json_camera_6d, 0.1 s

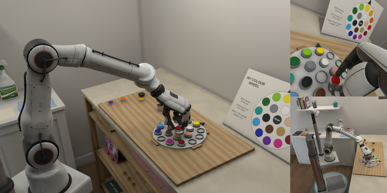R 146 133 1357, 6 89 45, 99 -1 -11, 12, tips 22 43 176, 22 90 178, 10 64 89, -15 61 79, -31 59 72. Base. Camera 805, -7 -90 -44
{"arm": {"position": [0.146, 0.133, 1.357], "rotation": [0.097, -0.452, 0.887, 0.993, -0.010, -0.115], "gripper": 0.012, "thumb": [0.022, 0.043, 0.176], "index": [0.022, 0.090, 0.178], "middle": [0.010, 0.064, 0.089], "ring": [-0.015, 0.061, 0.079], "little": [-0.031, 0.059, 0.072]}, "base": [0.000, 0.000, 0.000]}

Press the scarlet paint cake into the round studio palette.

{"arm": {"position": [0.184, 0.147, 1.327], "rotation": [0.202, -0.444, 0.873, 0.976, 0.023, -0.215], "gripper": 0.000, "thumb": [0.022, 0.051, 0.174], "index": [0.023, 0.082, 0.176], "middle": [0.010, 0.064, 0.089], "ring": [-0.014, 0.060, 0.080], "little": [-0.030, 0.059, 0.072]}, "base": [0.000, 0.000, 0.000]}
